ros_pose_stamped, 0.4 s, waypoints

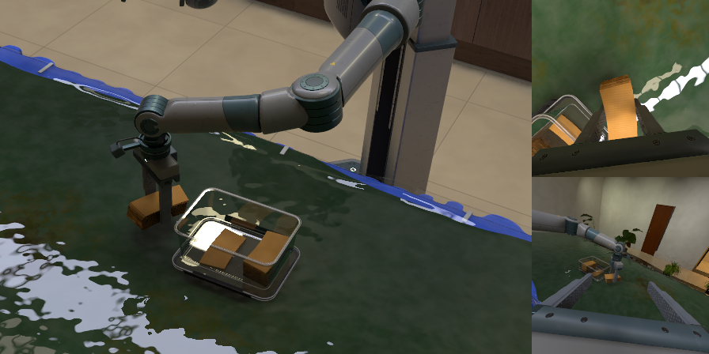R 616 8 1100, 24 93 -29, 97 -23 7, 128. L 701 427 798, 0 0 -100, 29 -96 0, 58. Camera 968 1912 2137, -25 -73 -64, -95 29 5
right_pose: {position: {x: 0.6161, y: 0.0078, z: 1.1005}, orientation: {x: -0.616, y: -0.514, z: -0.487, w: 0.346}}
right_gripper: {position: 0.1280}
left_pose: {position: {x: 0.7008, y: 0.4267, z: 0.7976}, orientation: {x: 0.990, y: 0.144, z: -0.002, w: 0.002}}
left_gripper: {position: 0.0584}

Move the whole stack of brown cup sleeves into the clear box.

right_pose: {position: {x: 0.6161, y: 0.0080, z: 1.1006}, orientation: {x: -0.615, y: -0.514, z: -0.488, w: 0.346}}
left_pose: {position: {x: 0.6926, y: 0.4348, z: 0.8786}, orientation: {x: 0.990, y: 0.144, z: -0.002, w: 0.001}}
left_gripper: {position: 0.0489}
